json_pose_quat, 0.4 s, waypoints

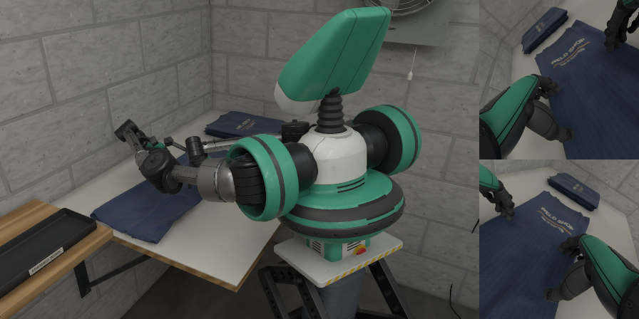R 533 158 861, 21 11 -97, 62 -78 5, 80, tips 15 -1 124, 21 94 125, 4 94 125, -12 95 121, -27 91 108. L 672 246 860, -2 -6 -100, -47 88 -5, 79, tips 15 0 124, 21 -94 125, 4 -93 125, -12 -94 122, -28 -95 107. Base. Camera -557 623 1563, 76 -45 -47, -50 -86 1
{"right": {"position": [0.533, 0.158, 0.861], "rotation": [0.015, -0.936, -0.331, -0.119], "gripper": 0.080, "thumb": [0.015, -0.001, 0.124], "index": [0.021, 0.094, 0.125], "middle": [0.004, 0.094, 0.125], "ring": [-0.012, 0.095, 0.121], "little": [-0.027, 0.091, 0.108]}, "left": {"position": [0.672, 0.246, 0.860], "rotation": [0.017, 0.239, -0.970, 0.028], "gripper": 0.079, "thumb": [0.015, 0.000, 0.124], "index": [0.021, -0.094, 0.125], "middle": [0.004, -0.093, 0.125], "ring": [-0.012, -0.094, 0.122], "little": [-0.028, -0.095, 0.107]}, "base": [0.000, 0.000, 0.000]}

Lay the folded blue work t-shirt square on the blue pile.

{"right": {"position": [0.536, 0.153, 0.860], "rotation": [0.018, -0.936, -0.331, -0.118], "index": [0.021, 0.095, 0.125], "middle": [0.004, 0.094, 0.126], "ring": [-0.013, 0.095, 0.121], "little": [-0.027, 0.094, 0.107]}, "left": {"position": [0.675, 0.241, 0.859], "rotation": [0.018, 0.239, -0.971, 0.025], "thumb": [0.015, 0.001, 0.124], "little": [-0.027, -0.095, 0.107]}, "base": [0.001, -0.001, -0.001]}
